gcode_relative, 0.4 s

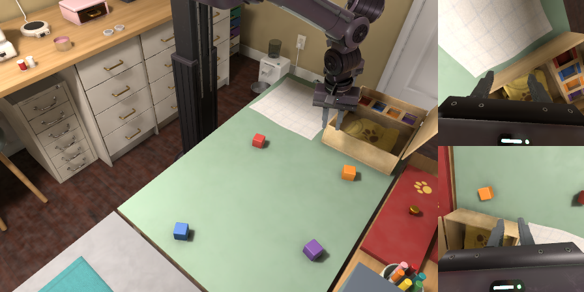R 523 -120 155, 11 5 -99, -95 -28 -12, 25. L 468 78 125, 10 -1 -99, 65 76 6, 63. Base. Camera 688 -844 759, -44 54 -72, 79 62 -1

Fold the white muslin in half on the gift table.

T1 G91 G1 X-9.0 Y12.1 Z-0.7 A-1.2 B-0.4 C7.5 S27.9
T2 G91 G1 X-27.9 Y2.6 Z-1.3 A1.2 B0.6 C-15.5 S54.8
